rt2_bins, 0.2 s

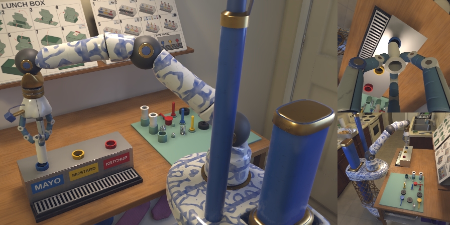R 397 483 217, -1 5 -100, 100 -2 -1, 24, tips 0 -18 146, 18 11 146, -18 11 146. Base. Camera -550 630 790, 73 -49 -47, -54 -84 2

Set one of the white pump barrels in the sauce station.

0 129 127 124 148 132 126 237 128 128 128 128 128 128 128 128 128 128 128 128
